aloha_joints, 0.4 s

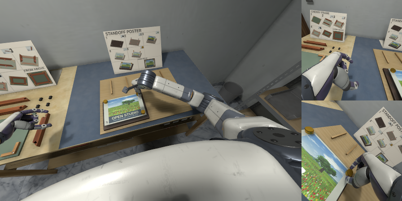R joints 44 26 -57 110 26 -84 46, 533 -42 68, 0 0 -100, 96 28 0, 15, tips 16 25 124, 15 65 126, 6 45 69, -10 42 62, -21 41 56. L joints 29 111 -63 125 9 -5 136, 428 401 150, 28 -58 -77, -90 -44 0, 38, tips 11 -9 124, 21 -88 125, 5 -36 72, -9 -34 63, -20 -35 59. Torso joints 705. Base. Head -15 56. Camera 119 -18 584, 54 -14 -83, -26 -97 0
[0.502, 1.938, -1.100, 2.190, 0.159, -0.088, 2.375, 0.39, 0.011, -0.009, 0.124, 0.021, -0.088, 0.125, 0.005, -0.036, 0.072, -0.009, -0.034, 0.063, -0.020, -0.035, 0.059, 0.768, 0.449, -0.991, 1.921, 0.451, -1.466, 0.800, 0.16, 0.016, 0.025, 0.124, 0.015, 0.065, 0.126, 0.006, 0.045, 0.069, -0.010, 0.042, 0.062, -0.021, 0.041, 0.056, 0.705, 0.000, 0.000, 0.000, -0.262, 0.979]

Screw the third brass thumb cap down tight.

[0.503, 1.938, -1.101, 2.190, 0.159, -0.088, 2.375, 0.39, 0.011, -0.009, 0.124, 0.022, -0.087, 0.125, 0.005, -0.036, 0.072, -0.009, -0.034, 0.064, -0.020, -0.035, 0.059, 0.769, 0.449, -0.991, 1.922, 0.451, -1.468, 0.801, 0.10, -0.001, 0.030, 0.125, 0.032, 0.060, 0.126, 0.006, 0.045, 0.068, -0.010, 0.041, 0.062, -0.021, 0.041, 0.055, 0.705, 0.000, 0.000, 0.000, -0.263, 0.979]
